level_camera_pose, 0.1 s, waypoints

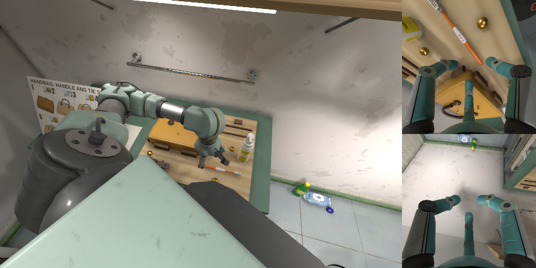R 526 271 62, 31 79 53, -76 -13 63, 38, tips 0 -27 147, 23 13 146, -23 13 146. L 26 603 347, 3 99 13, -39 13 -91, 55, tips 0 44 147, 27 -16 146, -27 -15 147. Base. Head 42 53. Camera 696, 0 80 60, 100 0 0
R632568265531579553424487563038t500500500i500500500m500500500 L506651337503599513461513409055t500500500i500500500m500500500 B500500500 E500500

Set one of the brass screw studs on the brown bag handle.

R631568265530579553424487563037i499501499m501500499 L512657322501600503481503402039t500488500i493504500m505503500 E499500
